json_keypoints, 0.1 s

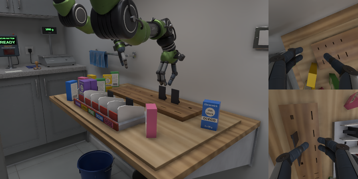R 586 -32 148, -15 -4 -99, -99 1 15, 23, tips 0 -21 145, 12 20 146, -12 20 146. L 659 392 181, 30 -2 -95, -43 -90 -12, 56, tips 0 37 145, 12 -36 147, -12 -36 147. Base. Camera -72 -621 338, 60 76 -25, 78 -62 0
{"right": {"points": [603.6, -27.8, 266.3, 607.6, -32.4, 144.5, 564.6, -32.1, 150.9], "thumb": [0.0, -20.6, 145.2], "index": [11.5, 19.8, 146.3], "middle": [-11.5, 20.0, 146.4]}, "left": {"points": [623.1, 394.6, 295.0, 642.8, 358.6, 176.1, 675.3, 426.3, 185.0], "thumb": [0.0, 37.0, 145.4], "index": [11.5, -35.7, 146.6], "middle": [-11.5, -35.8, 146.6]}, "base": [0.0, 0.0, 0.000]}

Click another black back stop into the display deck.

{"right": {"points": [653.9, -33.3, 261.5, 658.4, -34.4, 139.7, 615.7, -34.2, 145.7], "thumb": [0.0, -20.8, 145.2], "index": [11.5, 19.9, 146.3], "middle": [-11.5, 20.1, 146.4]}, "left": {"points": [623.2, 394.7, 294.8, 642.9, 358.7, 175.9, 675.4, 426.4, 184.8], "thumb": [0.0, 37.0, 145.6], "index": [11.5, -35.8, 146.5], "middle": [-11.5, -35.9, 146.5]}, "base": [-0.1, 0.0, 0.000]}
